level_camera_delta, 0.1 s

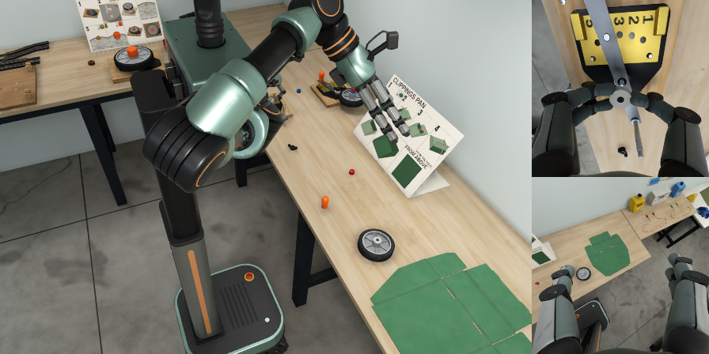R 231 463 618, 64 73 -22, -12 -19 -97, 126, tips 0 -75 146, 12 74 147, -12 74 147. L 20 1100 1563, -2 100 -1, 96 2 27, 18, tips 0 20 129, 12 -14 131, -12 -16 130. Base. Camera 2032, 0 71 70, 100 0 0

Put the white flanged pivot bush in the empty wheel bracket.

R500500500500500500500 L500501500500500500485t500491496i500506498m500509495 B500500500
